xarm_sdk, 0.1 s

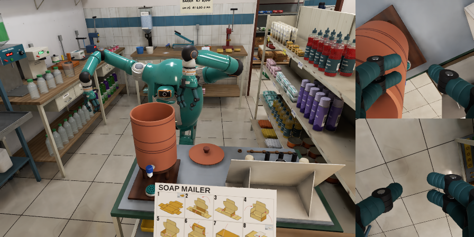R 307 -474 980, 0 0 -100, 2 100 0, 28, tips 0 -23 145, 12 22 146, -12 22 147. L 499 284 1203, 12 -3 -99, 32 95 1, 30, tips 0 24 145, 12 -23 147, -12 -23 146. Base. Camera 1433 622 1666, -81 -34 -47, -36 93 -4
right.set_servo_cartesian([307.4, -473.9, 979.7, -179.9, -0.2, 178.9])
right.set_gripper_position(188)
right.move_thumb(0.0, -23.0, 145.1)
right.move_index(11.5, 22.1, 146.4)
right.move_middle(-11.5, 21.9, 146.7)
left.set_servo_cartesian([499.0, 284.2, 1202.6, 179.4, 7.0, 161.3])
left.set_gripper_position(205)
left.move_thumb(0.0, 24.3, 145.2)
left.move_index(11.5, -23.4, 146.6)
left.move_middle(-11.5, -23.0, 146.3)
base.move(0.0, 0.0, 0.0)

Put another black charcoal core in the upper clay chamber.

right.set_servo_cartesian([307.5, -473.6, 979.7, -179.8, -0.2, 178.9])
right.set_gripper_position(190)
right.move_thumb(0.0, -23.2, 145.0)
right.move_index(11.5, 22.2, 146.4)
right.move_middle(-11.5, 22.3, 146.7)
left.set_servo_cartesian([471.8, 330.0, 1170.2, 180.0, 5.9, 165.1])
left.set_gripper_position(204)
left.move_thumb(0.0, 23.6, 145.2)
left.move_index(11.5, -23.5, 146.5)
left.move_middle(-11.5, -22.2, 146.3)
base.move(0.0, -0.1, 0.0)
